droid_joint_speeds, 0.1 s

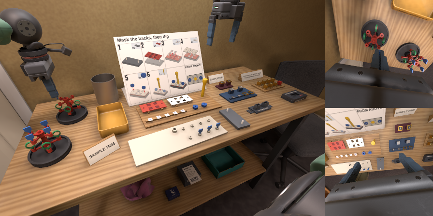R joints -2 112 22 110 -62 99 -153, 574 -546 266, 0 0 -100, 0 -100 0, 110. L joints 120 34 -109 106 -67 82 -30, 724 70 123, -1 0 -100, -99 10 1, 2. Torso joints 476. Camera 137 -45 391, 71 -39 -58, -48 -88 0

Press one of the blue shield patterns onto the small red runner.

[0.00, 0.00, 0.00, 0.00, 0.00, 0.00, 0.00, 0.00, -0.04, 0.00, -0.02, 0.02, -0.05, -0.03, 0.01, 1.00, 0.001]
